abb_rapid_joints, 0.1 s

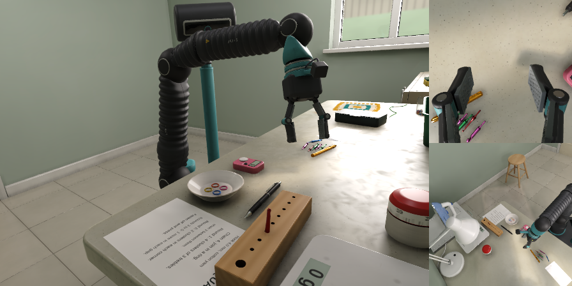R joints -48 4 83 -15 79 -133, 441 337 71, 35 1 -94, 4 -100 0, 62. Torso joints 97. Camera 991 91 261, -95 7 -32, 10 99 -8
MoveAbsJ [-48.1,3.7,83.4,-15.0,78.7,-132.9], vmax, fine, tool0;
g_MoveTo 62.0;
Set_torso [96.9];

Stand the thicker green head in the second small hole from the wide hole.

MoveAbsJ [-53.2,-4.0,94.9,-16.5,63.7,-144.3], vmax, fine, tool0;
